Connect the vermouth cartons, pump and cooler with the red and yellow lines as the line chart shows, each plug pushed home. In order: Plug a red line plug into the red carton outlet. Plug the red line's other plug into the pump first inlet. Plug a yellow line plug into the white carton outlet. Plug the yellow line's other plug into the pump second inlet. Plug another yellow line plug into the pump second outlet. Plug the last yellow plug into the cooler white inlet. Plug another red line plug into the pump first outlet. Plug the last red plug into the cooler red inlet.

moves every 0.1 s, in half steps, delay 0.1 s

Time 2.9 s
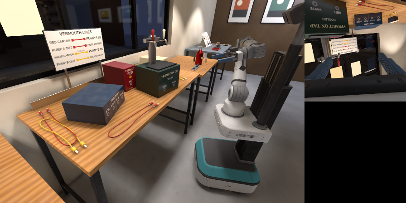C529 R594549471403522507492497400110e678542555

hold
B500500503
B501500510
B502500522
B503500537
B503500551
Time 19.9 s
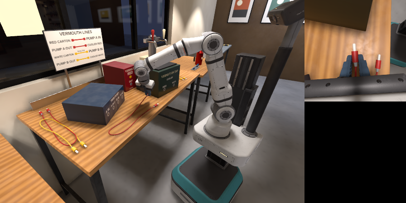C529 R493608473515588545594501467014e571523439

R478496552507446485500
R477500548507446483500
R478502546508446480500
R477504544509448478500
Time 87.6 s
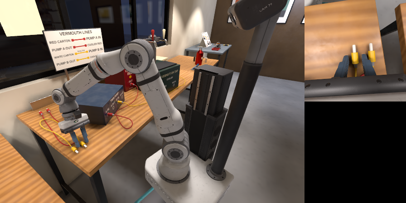C529 R421623372523594475439493421027e489524373

hold
hold
hold
R500492500
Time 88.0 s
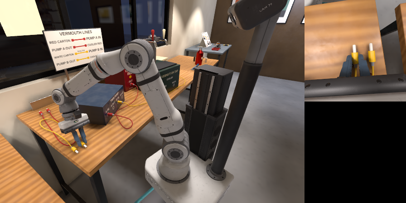C529 R421623372523594475439493421015e489524373

R500482500
R498466501
R497452503
R499458503
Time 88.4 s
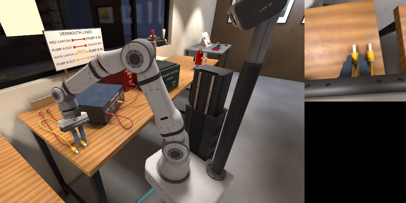C529 R421619372523594475439493421015e491524372

R501478502
hold
hold
hold
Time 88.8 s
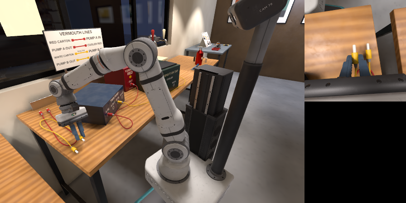C529 R421615372523594475439493421015e492523372

R507478502500506500500
R515456507500514500500
R533434520500526500500
R545428533500538500500
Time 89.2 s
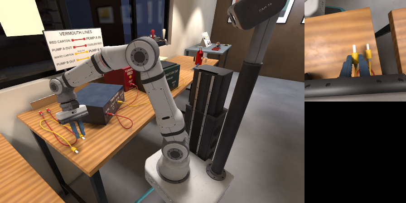C529 R424607374520594473432493427015e498521372

R556428544499550503500
R558436552498558505500
R556450557498560507500
R552460558501560508500
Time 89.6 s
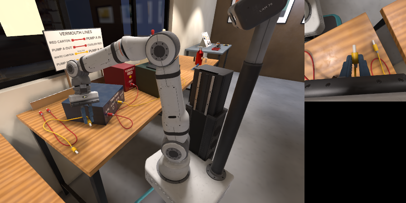C529 R436594384505594466410489458015e517517370

R548468559503560508500
R548472564505560507500
R544480565506560506500
R544486565506560504500
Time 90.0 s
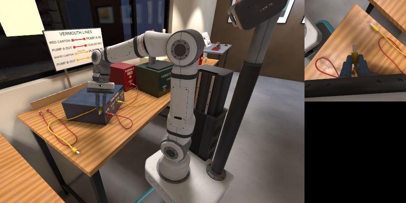C529 R445589396485594471401484499015e530517364

R545492567504560501500
R544496569502560499500
R542502570501560497500
R540508571499560496500
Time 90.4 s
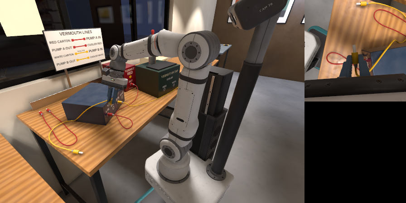C529 R453588408475595479408483535015e535517358

R538514571496560495500
R538520571494560496500
R537524574492560496500
R535528575490560497500
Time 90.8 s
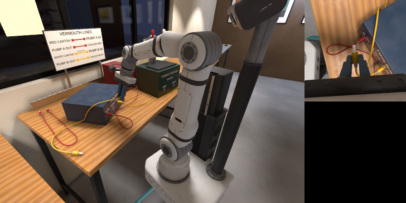C529 R462591425470595488434488574015e533517358

R534534577490560497500
R532538578492560496500
R529542583492560496500
R526546586493560498500
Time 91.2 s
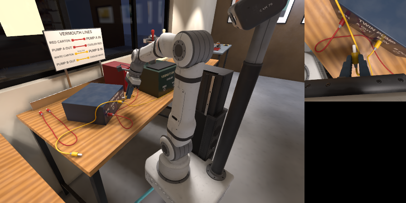C529 R467598438468595494466494594015e528517365

R520552593496560499500
R510554596497556499500
R488548587497546499500
R470540570496536499500
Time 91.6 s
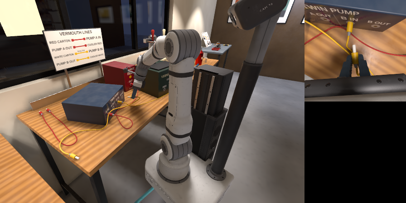C529 R471608457468595504506498600015e522518378

R460526542498520501500
R459514523498508501500
R473504507
hold
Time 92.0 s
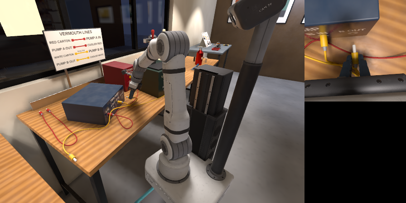C529 R463613465469595505519500598015e517519386

hold
hold
R496498499
R492498501501502502500
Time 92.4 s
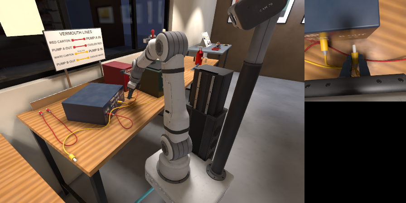C529 R462613465469595506519500598015e517519386

R488498502
R488498502
R487498500
R485500501
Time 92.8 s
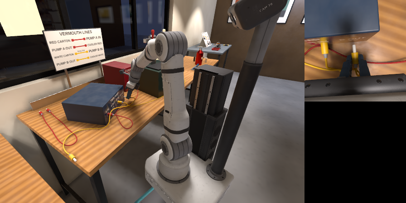C529 R460612466468595506519500598015e517519386

R486500503
R486500503
R482500504
R472500506
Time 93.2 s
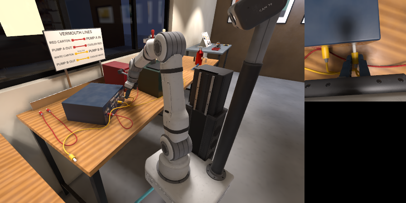C529 R458613466469595506519500598015e516520388

R464498506
R468496505
R474498505
R480498503501500504500
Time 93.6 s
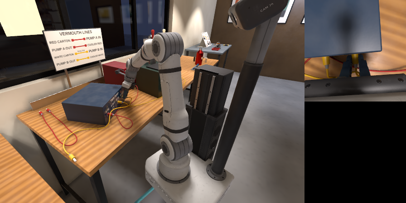C529 R454613467470595506519500598015e513520390

hold
hold
R494498500
R501498497
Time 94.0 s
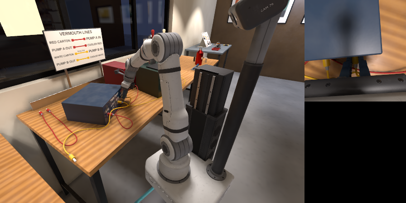C529 R453613467469595506520500598015e513520390

R503498497
hold
hold
R500498500
hold
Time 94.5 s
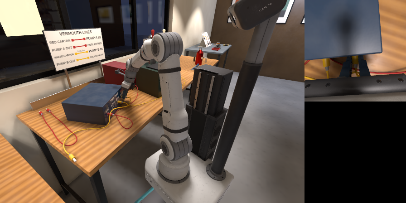C529 R453613467468595507520500598015e514520389

hold
hold
R500500500
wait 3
R500500500500500500516
hold
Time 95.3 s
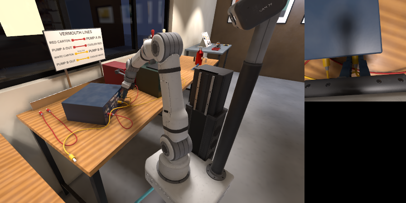C529 R453613467468595506520500598016e514520389

hold
hold
R502494499
R509474495
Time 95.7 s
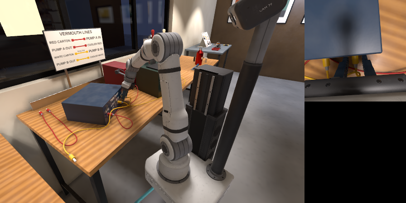C529 R453613467468595506520500598031e514520389

R519452487502496499500
R527434467504486501500
R528428448504472501500
R525428426504460501500
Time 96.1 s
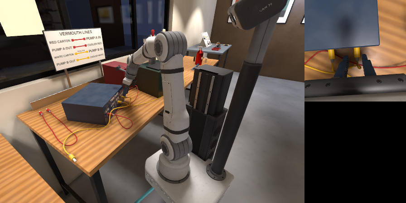C529 R458601461467594505510498599031e519518380

R517436409506452500500
R506448396506446500500
R498460392506442500500
R489472396506440500500
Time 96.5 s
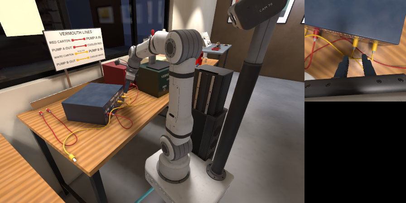C529 R460590442467594498474493596031e528517365

R481480398509440501500
R476486402509440501500
R475490405509440501500
R472494408508440504500
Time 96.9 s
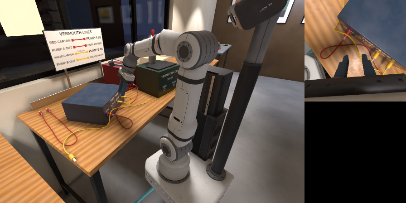C529 R457587424468595492442488580031e534517358

R470498409508440504500
R467500412506440504500
R464502415503440503500
R460504417501440502500
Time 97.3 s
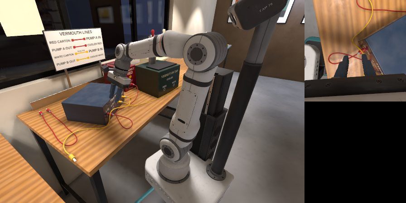C529 R451586406471594484415482549031e539518357

R458508417498440501500
R457512420496440501500
R456514422493442498500
R454518423492442496500
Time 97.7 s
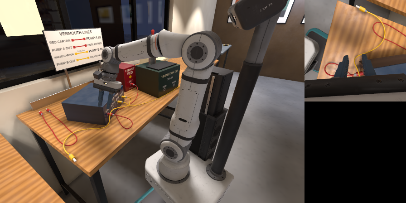C529 R442588388482594472402483506031e534517363

R452522424492440494500
R451526426493440492500
R447532428494442489500
R443544429496442489500
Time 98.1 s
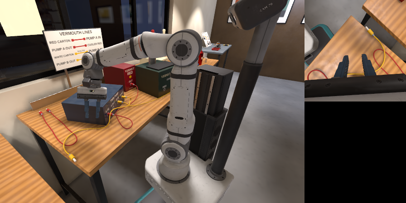C529 R434592375498593465405487471031e518517369

R440554432497442491500
R440562438497446492500
R442566444498452494500
R452568453499462498500
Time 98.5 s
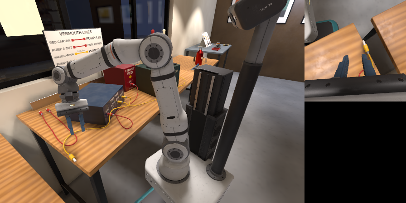C529 R421605361521592467425493434031e496522370

R466562463498472501500
R485552476498486501500
R497538484
R502522493500500500500
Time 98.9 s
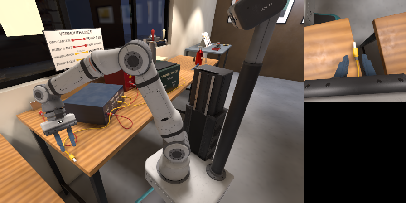C529 R416615355525592470435493425031e487525368

hold
hold
hold
R502500499
R502504499
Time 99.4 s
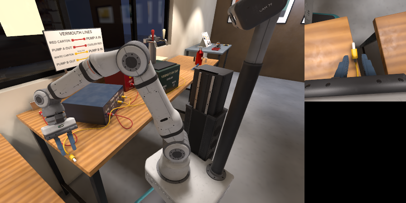C529 R416617355525592470435493425031e486525368

R503508501500498500500
R503510501
R504510501
R504510499
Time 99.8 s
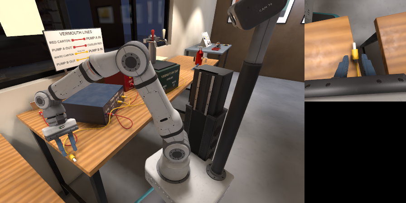C529 R417619355525592470435493424031e486525368

R503512497
R503512497
R505512496
R503510497
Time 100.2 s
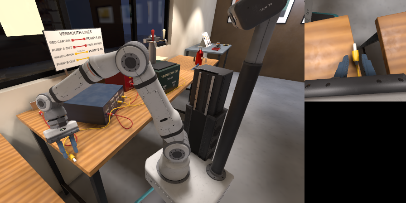C529 R418621354526592470435493424031e486526368

R503508497
R501506497
R501506497
R501506497
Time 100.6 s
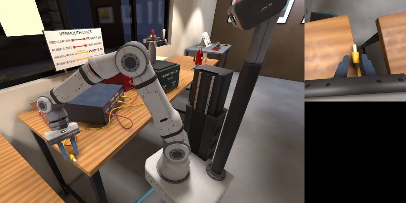C529 R418623353525592470435493424031e485526368

R503506497
R504506499
R500500500
hold
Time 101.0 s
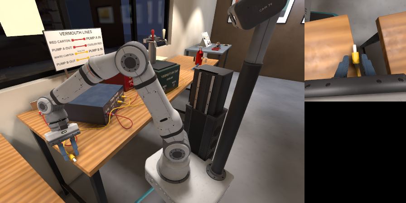C529 R418623353525592470435493424031e485526368

hold
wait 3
R500500500500500500470
hold
hold
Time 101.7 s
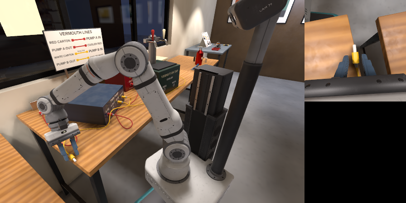C529 R418623353525592470435493424018e485526368

hold
hold
hold
hold
R500492500
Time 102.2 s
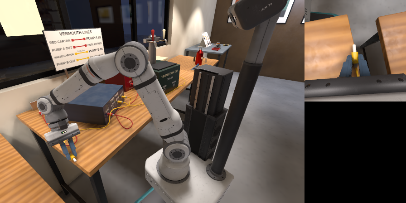C529 R418623353525592470435493424015e485526368

R501482502
R499468503
R499454503
R497458503
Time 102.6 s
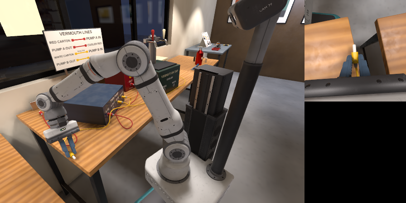C529 R418617354525592470435493424015e487525368

R501476502
hold
hold
R511486507
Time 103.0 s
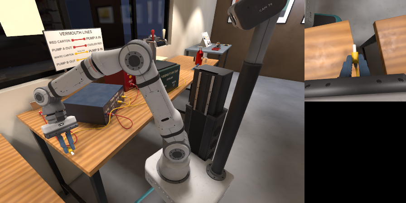C529 R418614354525592470435493424015e488524368

R523470517499500503500
R546458535497500503500
R563458548497500503500
R575458556497500503500
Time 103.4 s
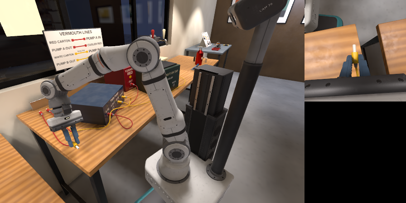C529 R426608360524592468435490424015e499521369

R579456563498502505500
R578456570496506506500
R575458573496512508500
R568460578496522506500
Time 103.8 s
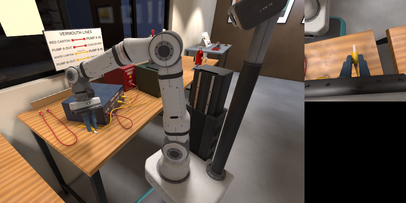C529 R443598376516592464431484429015e516517370

R563462584498532505500
R555466591498542507500
R552470594499546509500
R553476596499550509500
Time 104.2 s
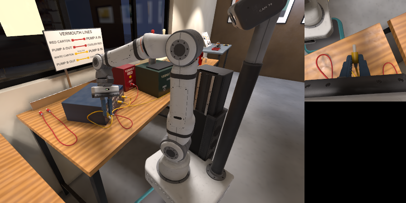C529 R454592391502591459417479449015e528517366

R554482598501554508500
R555486597503556508500
R555488595503558508500
R555492591505558507500
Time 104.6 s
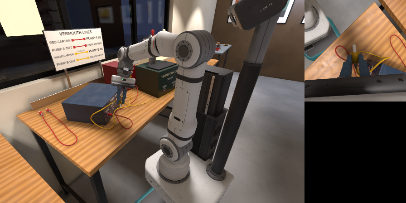C529 R466588413478591464405472488015e532517360

R557496588505558507500
R558498586506558504500
R560498585505560502500
R560498581505560502500
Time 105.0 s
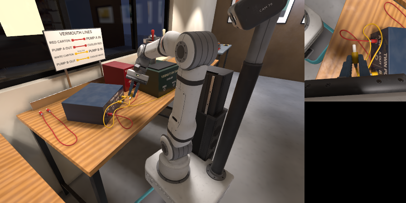C529 R478588429463590479409468526015e531517357

R562500580505560502500
R562500580504558501500
R565500581503560501500
R566502579503560501500
